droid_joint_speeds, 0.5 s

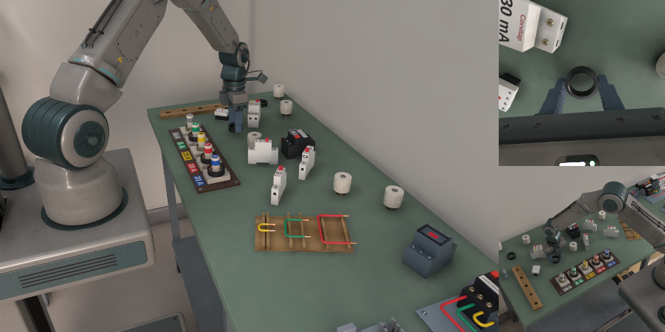R joints -40 47 -1 90 1 42 38, 501 363 828, 0 0 -100, 0 -100 0, 44. Torso joints 501. Base. Camera 136 -729 1378, 30 80 -52, 94 -35 0

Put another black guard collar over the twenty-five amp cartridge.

[-0.01, -0.43, 0.00, 0.29, -0.01, 0.13, 0.01, 0.69, 0.000, 0.000, 0.000, 0.000]
